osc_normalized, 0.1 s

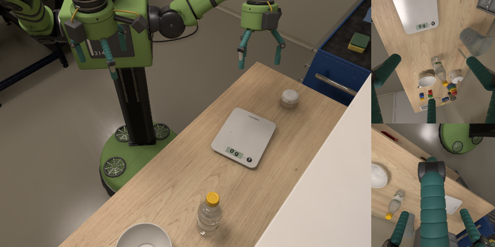R 410 53 400, 0 0 -100, -93 -36 0, 102. L 379 420 351, 38 -1 -93, 28 95 11, 102. Camera 937 197 839, -61 5 -79, 7 100 0

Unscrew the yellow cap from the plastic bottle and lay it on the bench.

[-0.001, -0.006, -0.001, 0.002, 0.001, -0.219, -1.00, 0.051, -0.026, -0.045, 0.023, -0.090, -0.066, -1.00]
